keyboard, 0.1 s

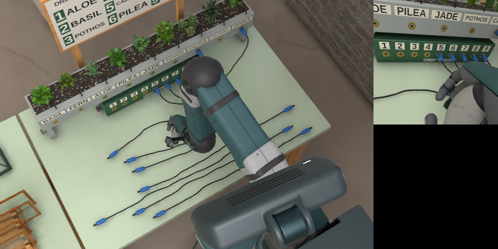R -75 1593 690, -49 87 -9, 0 10 99, 14, tips 17 26 107, 17 67 108, 7 44 74. Base. Camera 1684, -1 91 42, 100 1 0

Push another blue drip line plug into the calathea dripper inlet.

> a14 f11 s16 i1 q4 x1
